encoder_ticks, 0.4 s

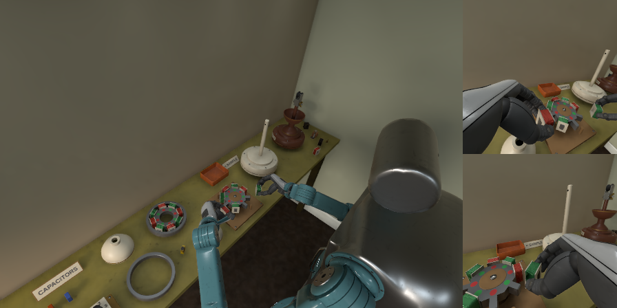R joints 10 14 -33 121 -29 -71 94, 502 -125 870, 56 39 -73, 69 -71 16, 25, tips 16 25 124, 20 66 126, 4 65 125. L joints 31 39 -29 109 66 -51 42, 505 108 924, -10 -76 -64, -99 13 0, 25, tips 16 -25 124, 21 -65 125, 4 -66 125. Torso joints 291. Base. Camera 123 573 1733, 47 -59 -65, -73 -68 8
2163,2205,1673,3430,1721,1244,3123,25,16,25,124,20,66,126,4,65,125,2399,2493,1723,3288,2797,1473,2524,25,16,-25,124,21,-65,125,4,-66,125,291,0,0,2048

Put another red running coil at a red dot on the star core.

2148,2214,1665,3388,1701,1294,3167,11,18,49,116,20,49,120,4,57,122,2399,2493,1723,3288,2797,1473,2524,10,18,-49,116,20,-50,120,4,-59,122,291,0,0,2048
